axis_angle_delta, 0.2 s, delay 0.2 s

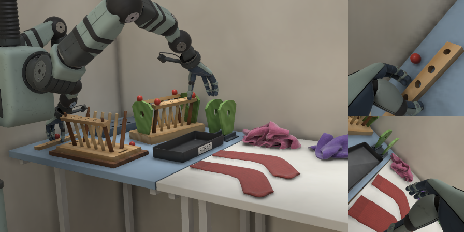R 503 -358 252, -1 0 -100, 100 0 -1, 81, tips 13 -10 103, 18 89 104, 3 90 105, -11 90 102. L 384 345 18, 0 0 -100, 21 -98 0, 44, tips 13 -11 104, 20 -68 106, 5 -68 106, -8 -34 55. Base. Camera -658 -1449 531, 67 71 -21, 72 -70 -4

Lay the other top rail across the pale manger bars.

right position: 0.0 0.0 0.0
left position: 0.0 0.0 -0.4; rotation: -0.17 -0.91 -0.39 0.1; gripper: 3.1; thumb: 0.0 -0.6 0.0; index: 0.0 0.8 0.0; middle: 0.0 0.9 0.0; ring: 0.0 0.0 -0.1
base: 0.0 0.0 0.0
